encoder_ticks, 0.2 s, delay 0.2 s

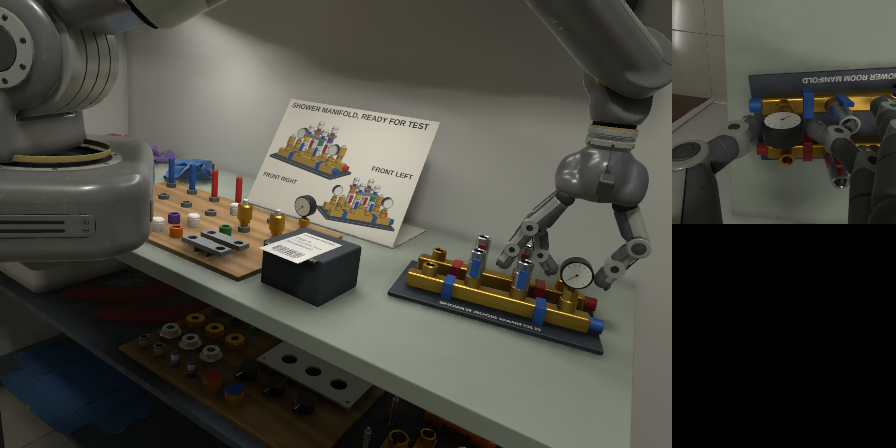R joints 21 52 23 68 -42 74 -148, 746 -100 109, 2 -2 -100, -66 75 -3, 47, tips 0 -37 176, 30 97 176, 0 33 178, -30 95 176. Torso joints 755. Camera 172 -561 330, 36 88 -30, 93 -34 12
2282,2645,2310,2821,1566,2887,368,47,0,-37,176,30,97,176,0,33,178,-30,95,176,755

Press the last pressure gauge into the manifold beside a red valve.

2290,2605,2336,2838,1549,2922,371,59,0,-43,176,30,120,161,0,40,178,-30,119,161,755
